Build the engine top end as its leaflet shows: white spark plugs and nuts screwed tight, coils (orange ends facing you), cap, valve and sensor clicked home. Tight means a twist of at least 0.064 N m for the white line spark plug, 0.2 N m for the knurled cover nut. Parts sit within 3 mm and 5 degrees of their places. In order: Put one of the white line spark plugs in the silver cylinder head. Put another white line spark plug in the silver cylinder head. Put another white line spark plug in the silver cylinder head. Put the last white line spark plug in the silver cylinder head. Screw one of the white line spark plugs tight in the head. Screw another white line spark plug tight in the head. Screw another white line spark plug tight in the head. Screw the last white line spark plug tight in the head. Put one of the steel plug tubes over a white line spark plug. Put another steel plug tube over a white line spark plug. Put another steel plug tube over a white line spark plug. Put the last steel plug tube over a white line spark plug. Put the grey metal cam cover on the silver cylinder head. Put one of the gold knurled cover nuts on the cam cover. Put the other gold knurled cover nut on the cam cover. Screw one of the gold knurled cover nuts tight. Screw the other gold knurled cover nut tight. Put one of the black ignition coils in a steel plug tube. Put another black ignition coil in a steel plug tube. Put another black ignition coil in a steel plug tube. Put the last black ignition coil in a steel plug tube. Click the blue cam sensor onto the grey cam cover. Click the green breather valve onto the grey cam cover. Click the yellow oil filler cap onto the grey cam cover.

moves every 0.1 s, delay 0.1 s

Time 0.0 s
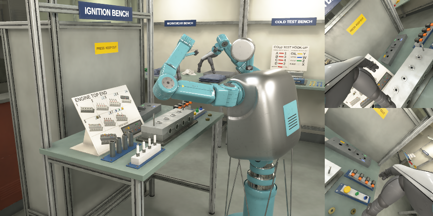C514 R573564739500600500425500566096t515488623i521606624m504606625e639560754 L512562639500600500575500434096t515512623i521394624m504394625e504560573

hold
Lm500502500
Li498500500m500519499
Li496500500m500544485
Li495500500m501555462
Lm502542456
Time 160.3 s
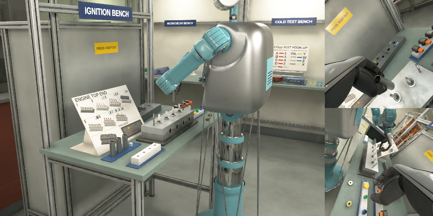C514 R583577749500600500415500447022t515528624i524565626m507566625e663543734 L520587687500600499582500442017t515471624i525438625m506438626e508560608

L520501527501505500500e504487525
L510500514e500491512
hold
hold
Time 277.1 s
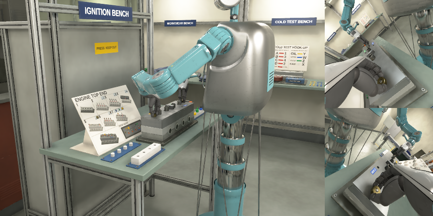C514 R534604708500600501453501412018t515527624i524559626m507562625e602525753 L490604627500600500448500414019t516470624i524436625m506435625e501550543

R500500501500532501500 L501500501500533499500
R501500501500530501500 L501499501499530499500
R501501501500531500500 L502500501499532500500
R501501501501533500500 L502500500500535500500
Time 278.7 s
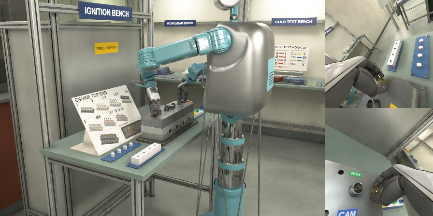C514 R533604709499600499451500587018t515527624i524559626m506562626e596552741 L489604628500600500457500590019t516471624i524437625m506436625e485531587

R502499499501498499500t501504499i499497499m500498499 L502500498500499500500t499495499i500501500m500502499
R502500499501496499500t500499500i500501500m499500500 L502500498500497500500t500501500i500499500m500499500
R501500499500481499500i500501500m500501500 L502500499499482500500
R501500499500462499500t500498500i500501500m500502500 L501500499499463500500t500501500i500497500m500498500
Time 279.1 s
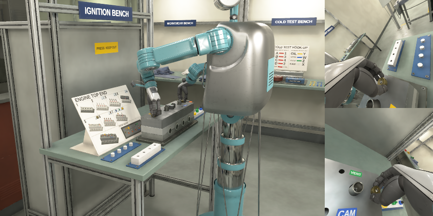C514 R533604709500600500446500584020t515526624i524560626m506563626e596552741 L489604627501600500452500588022t516473625i524437625m506436625e485531587

R501500499500451500500t500498500i500502500m500502500e532469523 L501500499500451501500t500501500i500497500m500497500
R501500499500448500500t500496500i500503500m500504500 L500500499500448501500t500502500m500497500
R501500499500447500500i500509499m500505500 L500500499500448500500e500503466
R501500499499447500500t500499500i499507499 L500500499500448499500
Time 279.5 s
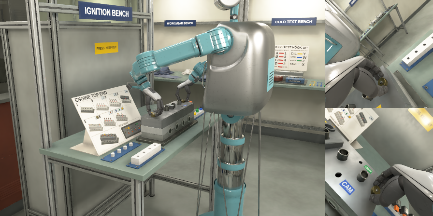C514 R533605709501600501404500530027t515523624i525564626m506566626e608541749 L490604627500600500407500536027t515475625i524434625m506433625e485534578

R501500500499451500500t500502500i499504499m501502499 L501500500500451500500i500499500m500499500
R500499500499457500500 L500500500500457500500i500498501m500499500
R500499500499461500500e485470506 L500500500500461500500e505498466
R500499501499465500500 L500500500500465499500
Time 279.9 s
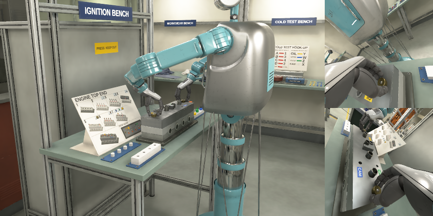C514 R534605708501600500407501462030t515524624i524569625m507569625e612529754 L490604627500600500405500469028t515475624i524432625m506432625e487535562

R499499502500469501500 L500500500501469500500
R499500501500471500500 L500500500501471500500
R499500501500469500500e488507497 L500500500500469500500
R500500500500462500500 L500500500500462500500
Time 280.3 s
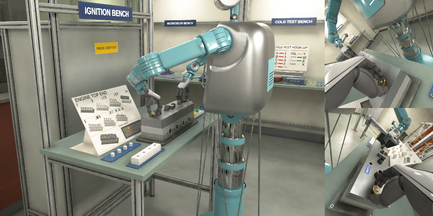C514 R534604709500600501434501425030t515524624i524569625m507569625e604520755 L490604627500600500429500429029t515475624i524432626m506431625e489534550

R501500499499457500500 L500500500500458500500
R500499499499457500500 L501500500500459500500
R500500499500459500500 L501501500500461500500
R500500500500460500500 L501500501501461500500e515514483
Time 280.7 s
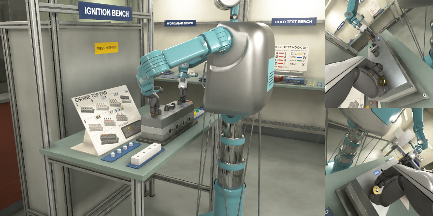C514 R534604708500600500488499401030t515524624i524569625m507568625e596526752 L490604627500600499481499402029t515475624i524432626m506431625e493531540

R500500500500460500500 L501500501501460500500e521529485
R500500500501459500500 L499500500500458500500e522534491
R500500501501455500500 L498500500500454500500
R500500501501450500500 L498500500500449501500
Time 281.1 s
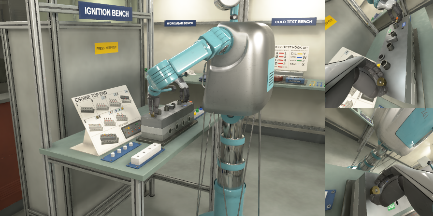C514 R534604708500600499547499411030t515524624i524569625m507569625e583528747 L490604628501600499539499408029t515475624i524432626m506431625e501540534

R500500501501448500500e465496478 L498499500500447501500
R499500501502448500500t500501500e468490479 L498499500500447501500
R499500501502448500500e473488481 L499500500499447501500
R500501501501450500500 L500501499499450501500
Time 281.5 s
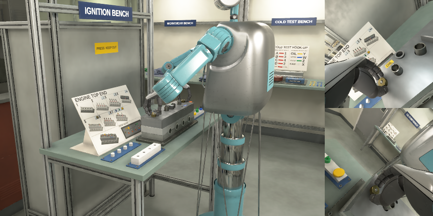C514 R534604709500600499595500468029t515525624i524569625m507569625e569527738 L489604628501600501592500461029t515475624i524432626m506431625e506555542

R500500502501467500500 L500501499499467500500
R500500501 L501501500498486500500
hold
R500500500500500500500
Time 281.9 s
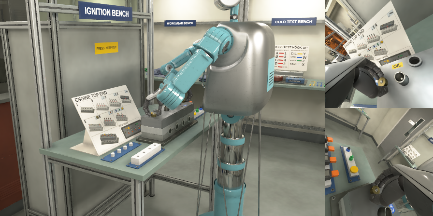C514 R534604709500600500600500506029t515525624i524569625m507569625e563525734 L489604628500600500600500500029t515475624i524432626m506431625e509565554

hold
R500500500
Rt500502500i500499500m500499500 Lt500497500i500503500m500502500
Rt500505500i500496500m500496500 Lt500494500i500506500m500505500
Li500506500
Rt499500500i500496500m500496500 Lt500495500i500506500m500505500
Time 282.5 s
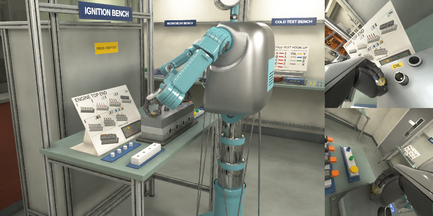C514 R534604709500600500600500506027t515526624i524568625m507567625e563525734 L489604628500600500600500500024t515473625i524434626m506433625e509565555

Ri500496500m500496500 Lt500500499i499501500m500505500
Ri500496500m500496500 Lt500497499i499503499m500501500
Ri500496500m500496500 Lt500492498i499505498m500502499
Rt501504499i500500499m499500500 Lt501490498m500502498
Rt501508498i500499499m500499499
Rt501512497i499497499m500497498
R500500500500503500500i499496499m500496498 L500500500500503500500i499505499m500503499
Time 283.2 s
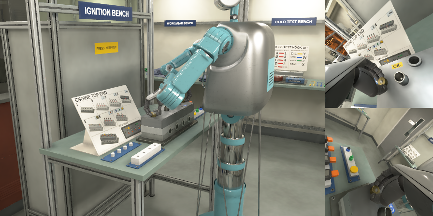C514 R534604709500600500600500506021t515527624i524563625m506563625e563525734 L489604628500600500600500500019t515471624i524437626m506437625e509565555

R500500500500520500500i499495499 L500500500500520500500
R500500500500539500500e513502511 L500500500500540500500
R500500500500550500500 L500500500500550500500t500491498
R500500500500552500500 L500500500501552499500t500489497i499506498m500504498
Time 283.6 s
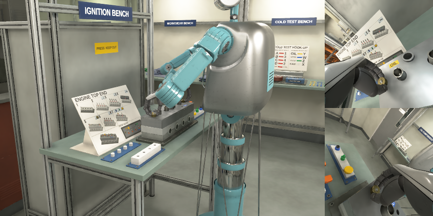C514 R534604709500600500597500478020t514528624i523562625m506562625e566526736 L489604628500600499596500471019t516471624i524437626m506437625e507560547

R500500500500552500500e531503521 L501500500501553499500e489459469
R500500499500552500500 L501501499500553499500
R500500499499549500500e537498521 L501500500501549499500m500504499
R501500500499544501500 L501500500501545499500e482467501
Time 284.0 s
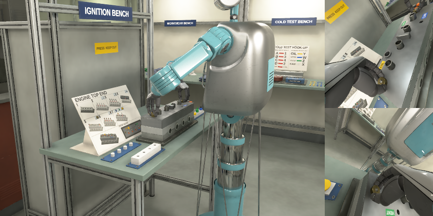C514 R534604709500600501554501416019t514528624i524562625m506562625e578527744 L490605628500600498548499412018t515470624i525437626m506436625e502544535

R500500499500541501500 L501500500501542499500e478466510
R500500499500539500500 L500500499500538500500
R501500499500538500500 L500500499500537500500
R501500499500538501500 L500500499500538499500
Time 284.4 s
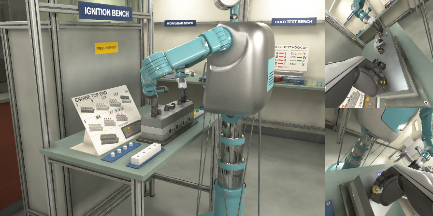C514 R533604709500600501494501400019t514528624i524562625m506562625e592526751 L490605628500600499488499401018t515470624i525438625m506436625e495532538

R500501500500539501500e525490508 L501500500500540499500
R500501500500539500500e516484506 L501500500501540500500
R500500500500534500500 L501500500501536500500
R501500499499529500500e511495502 L501500500500531500500
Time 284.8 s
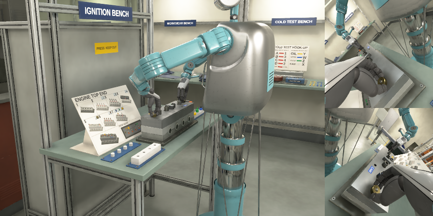C514 R533605709500600501441501419019t514528624i524562625m506562625e602521754 L490605627500600500436500423018t515470624i525438625m506436625e491534547

R501501498499528500500t503510498m500496499e517510501 L501500500499528500500
R501501498500529500500e522525498 L501500499499529500500
R501501498500535500500e525534495 L501500499500534500500
R501501499500540500500 L501500499500539500500
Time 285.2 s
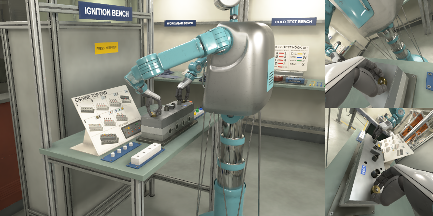C514 R533604709500600500413500451019t513528624i523562625m506562625e609524754 L490604627500600500409500458018t515471624i525438625m506437625e488535557

R500501500500546500500 L501500499500545501500e494497539
R500501500500550500500 L501500499500550501500e494492542
R500501499501553501500 L500500499499552501500
R500501499501553500500 L500500499499552501500e499494535
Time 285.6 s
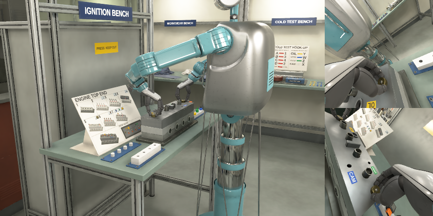C514 R533605709501600499401501513019t514528624i523562625m507562625e612537751 L490604627500600501402500521019t515471624i524439625m506437625e486534573

R500500499500553500500 L500500499499552500500
R500500499501553500500e462531474 L500500499500552500500e500492524
R500500499501538499500 L500500499500538501500
R500500499501517499500 L500500499500517501500
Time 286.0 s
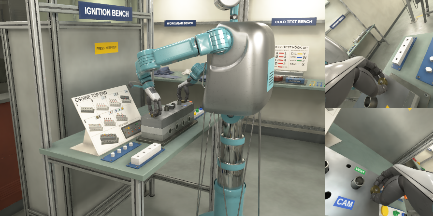C514 R533605709499600499438500579019t514528624i523562625m507562625e600551742 L490604627501600500444500583019t515471624i524439625m506437625e486531586

hold
Rt505510498
Rt504509498 Lt501490498i499504499
R500500499500498499500t502504499i500498499m500498499 L500500499500498501500t500495499i499502499m500501499
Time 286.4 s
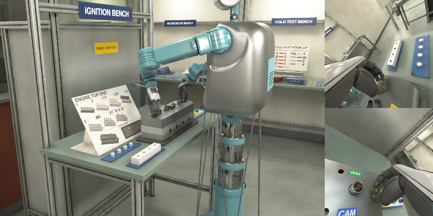C514 R533605709499600500451500587019t514528624i523562625m507562625e597553740 L490604627501600500457500590019t515471624i524439625m506437625e486531587

R499500499500496499500t499500500i500501500m500501500 L500500499500496501500t500501500i500499500m500499500
R499501499500482499500t499499500 L500500499500481501500
R499501499500463499500t500498500i500502500m500502500 L500501499500462500500t500501500i500498500m500498500
R501501499500451499500t500498500i500502500m500502500e531468525 L500501499500451500500t500501500i500498500m500497500e499505477
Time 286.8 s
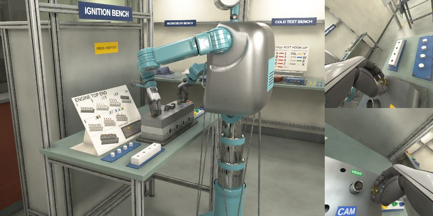C514 R533605709499600500441500581022t514527624i524563625m506564625e599552742 L490604627500600500447500585022t515474625i525437625m506436625e486531586

R501500499500448500500t500497500i500503500m500503500 L500500499500449500500t501503500i500496500m500496500
R501500500499448500500 L500500500500448500500
R501500500499448499500t501500500i500503500m500503500 L500501500500448500500t500501500i500496500m500498500
R501500500499452500500 L500500500500452500500e503500460
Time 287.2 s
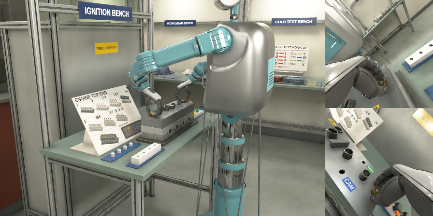C514 R533605708500600500402500520028t514524624i524566625m506567625e611539750 L490604627500600500404500527028t515476625i525434625m506433625e485534575

R500500501499457500500 L500500500500457501500t500499500
R500500501499461500500e485470507 L500500500501461501500i499499500
R500499501499465500500 L500500500501465500500m500499500
R499499502500469500500 L500500500501468500500
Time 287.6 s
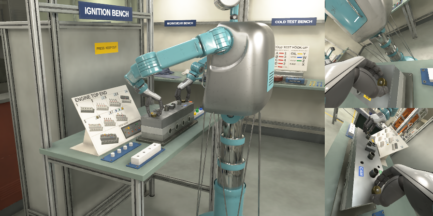C514 R534605708500600500410500456029t515525624i524568625m506569625e611527754 L490605627500600499407499463029t515476625i524431625m506432625e487534559

R499500501500471500500 L500500500501470500500
R499500501500467499500e488509497 L500500500500468500500e507494475
R500500500500460499500 L500500500500462500500
R501500499499456500500 L499500500500457500500
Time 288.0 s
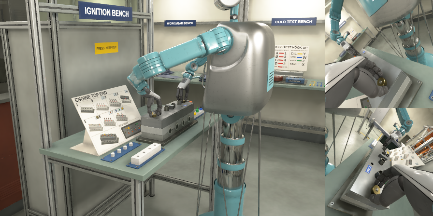C514 R533605709500600501439501421029t515525624i524568625m506569625e604523754 L490605627500600499435499424030t515476625i524431625m506431625e490533548

R500499499499458501500 L500500500501458500500
R500500499500460500500 L501500500501461500500e512503481
R500500500501460500500 L502500501500462500500e516517483
R500500500501460500500 L501500501500460500500e521529487
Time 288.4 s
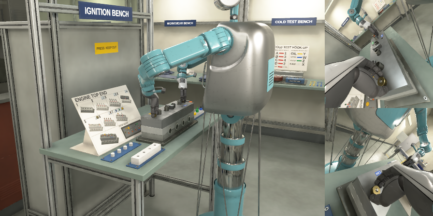C514 R534605708500600500496500400029t515525624i524568625m506568625e593528751 L490605627500600499489499401030t515476625i524431625m506431625e494531538

R500500500500459499500 L499500500500457500500e521533492
R500500501501454500500 L498500500500453501500
R500500501501450500500 L498500500500450501500
R499500501501448500500e465496478 L498499501500448501500
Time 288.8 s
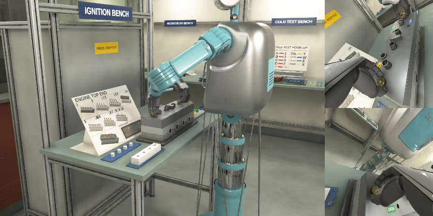C514 R534605708500600499556500417029t515524624i524568625m506568625e579530744 L490605627501600499549499413030t515476625i524431625m506431625e502544535

R499500501501448500500e467490479 L498500500500447501500
R500500501501448500500 L499501500500447501500
R500500501501452500500e480492485 L500501499499451500500
R499500501501469500500 L501500500498469500500
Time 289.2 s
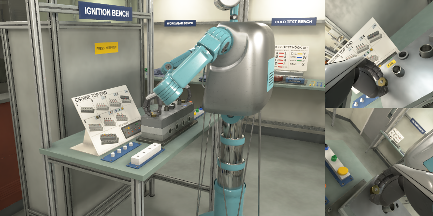C514 R534605709500600499598500479029t515524624i524568625m506568625e566527736 L489605628500600501596500471030t515476625i524431625m506431625e507560546

L501500500498488500500
hold
hold
Rt500503500i500498500m500498500 Lt500496500i500503500m500502500
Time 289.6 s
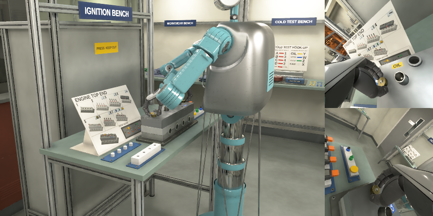C514 R534605709500600500600500506029t515524624i524568625m506568625e563526734 L489604627500600500600500499030t515476625i524431625m506431625e509565554

Rt500506500i500496500m500495500 Lt500494500i500505500m500504500
Lt500494500
Rt500505500i500496500m500495500 Lt500499499i500505500m500504500
Rt500499500i500496500m500499500 Lt500500499i500505500m500504500
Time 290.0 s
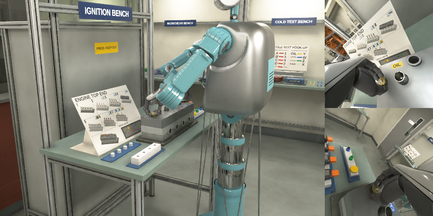C514 R534605709500600500600500506022t515528625i524565625m506565625e563526734 L490604627501600500600499499022t515472625i524435625m506435625e509565555

Rt500502500i500501500 Li500500499m500504501
Rt500506499i500499500m500498499 Li500499499m500504500
Rt501511497i499498499m500496498 Lt500497499i500503499m500500499
Rt501512497i499495499m500495498 Lt500493499i500506500m500501499
Lm500501499
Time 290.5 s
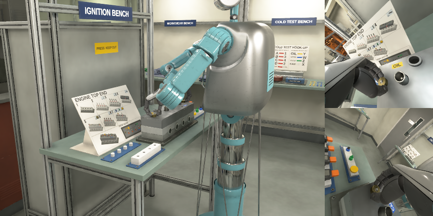C514 R534604709500600500600500506020t515529625i524564625m507564625e563526734 L489604627500600500600500499022t515473624i524436625m506438626e509565555

R501500500500503500500t501511497i500495499m500494498 L500500500500503500500t501493499m500503499
R501500500500521500500 L500501500500521500500
R501501500500541500500 L500501501500541500500t501493498i499505498
R501501500500551500500m499494498e522504517 L501501501500551500500t501492498
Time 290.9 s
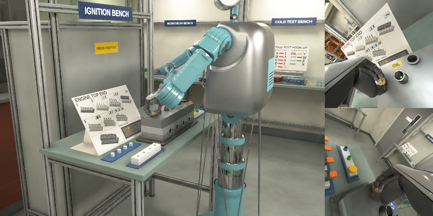C514 R534605709500600500600500493019t515529625i524563625m507564625e564526735 L489605628500600500599500487020t515472624i524437626m506438625e508563551

R501500500500553500500 L501501500500553500500t500491498
R501500500500553500500 L501500500501553499500t500490498i499506499m500503499
R501501499499552500500e536501522 L502501500500552499500e487462481
R501501499499548500500 L502501500501549499500t501490498i499507498
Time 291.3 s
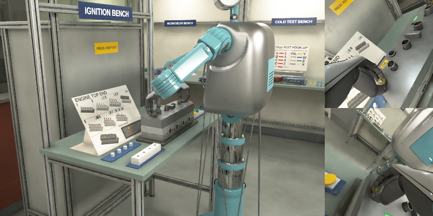C514 R534605709500600501568501427019t514529624i524563625m506563625e575528742 L489605628500600499563499422019t515472624i524437626m506438625e504548536

R501500499500544500500 L502501500501544499500e481467503
R501500499500542500500 L501501499501541499500e479468511
R501501499499540501500 L500501499500539499500
R501501499499538501500 L501501499500537500500
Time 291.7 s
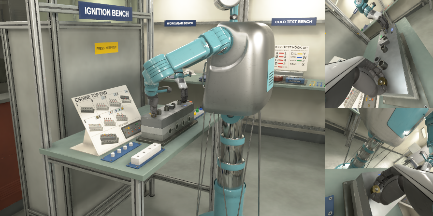C514 R534605709500600501508501400019t514529624i524563625m506563625e590527750 L490605628500600500500500400019t514471624i525438626m506438625e496533536

R501500499500539500500 L501501499500539500500
R500501499500541500500t504512497i499496499m500496499e525489508 L501500499500541499500
R500501499500540500500 L501500499500541499500
R501501499500536501500 L501500499500537500500
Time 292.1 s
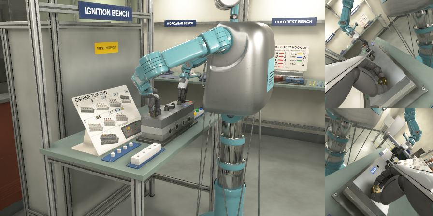C514 R533605709500600501452501412019t514529624i524563625m506563625e602525753 L489605628500600500446500416019t515471624i525437626m506438625e492533544

R501501498499533501500e518504501 L501500499499533500500e491501528
R501501498499531500500 L501501499499531500500
R501501498500533500500 L501501499500533500500
R500501498500535500500 L501500499500535500500t503492498i498507498
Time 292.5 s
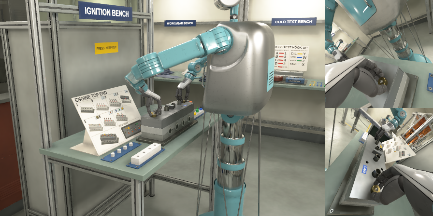C514 R534605709501600500416501446019t515530624i524563625m506563625e609525754 L490605628500600500412500453019t515471624i525437626m506438625e488534556

R500501498500537501500 L501500499499537500500t503490498
R500501499500542501500 L500501499499542501500e495497536
R499501499500549501500 L500501498500548501500e495493539
R499500499500552501500 L500501498499552500500m500502499
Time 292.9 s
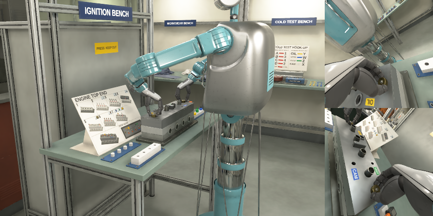C514 R534605709501600500400501499018t515530624i524563625m506563625e613534752 L490605628500600500400500506019t516472625i524438626m506439625e486535570

R499500499501553501500 L499501499499552500500t502491497i499506498m500501499e499493535
R499501499501553500500 L499501499499552500500t502489497m500502499
R499500499501551500500 L499501499500550501500t501491497m500501499
R499500499501534500500 L499500499500533500500t501492498i499505498
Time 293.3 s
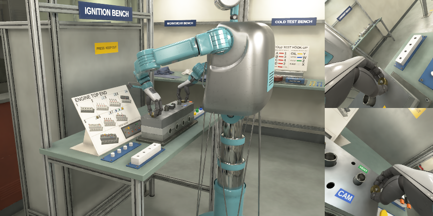C514 R534605709500600499427500568019t515530624i524563625m506563625e603549745 L490605627500600500433500574019t516473624i523438625m506439624e485532584

L499500499500513500500t501491498i499506498m500501500
Rt502511497i498495498 Lt501489498
R499500499500500500500
Rt502509498i499496499 Lt500491498i500505499
